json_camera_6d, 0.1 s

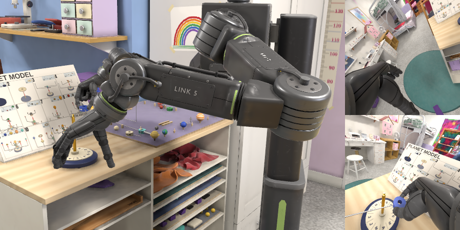R -298 -30 1363, -14 98 -16, -96 -9 27, 14, tips 14 21 104, 13 57 105, 5 38 53, -8 36 47, -18 35 43. L -171 93 799, -2 96 27, 100 4 -7, 81, tips 13 10 103, 18 -89 104, 3 -90 105, -11 -90 102, -24 -88 86. Base. Camera 525, 2 -96 -27
{"right": {"position": [-0.298, -0.030, 1.363], "rotation": [-0.251, -0.193, -0.949, -0.957, -0.095, 0.273], "gripper": 0.014, "thumb": [0.014, 0.021, 0.104], "index": [0.013, 0.057, 0.105], "middle": [0.005, 0.038, 0.053], "ring": [-0.008, 0.036, 0.047], "little": [-0.018, 0.035, 0.043]}, "left": {"position": [-0.171, 0.093, 0.799], "rotation": [0.077, -0.267, 0.961, 0.997, 0.043, -0.068], "gripper": 0.081, "thumb": [0.013, 0.010, 0.103], "index": [0.018, -0.089, 0.104], "middle": [0.003, -0.090, 0.105], "ring": [-0.011, -0.090, 0.102], "little": [-0.024, -0.088, 0.086]}, "base": [0.000, 0.000, 0.000]}

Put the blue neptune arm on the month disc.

{"right": {"position": [-0.314, -0.030, 1.341], "rotation": [-0.212, -0.194, -0.958, -0.968, -0.089, 0.233], "gripper": 0.000, "thumb": [0.016, 0.037, 0.099], "index": [0.015, 0.042, 0.100], "middle": [0.005, 0.038, 0.053], "ring": [-0.008, 0.036, 0.047], "little": [-0.018, 0.034, 0.044]}, "left": {"position": [-0.171, 0.092, 0.799], "rotation": [0.077, -0.267, 0.961, 0.997, 0.044, -0.068], "gripper": 0.081, "thumb": [0.013, 0.010, 0.103], "index": [0.018, -0.089, 0.104], "middle": [0.003, -0.090, 0.105], "ring": [-0.011, -0.090, 0.102], "little": [-0.024, -0.088, 0.086]}, "base": [0.000, 0.000, 0.000]}
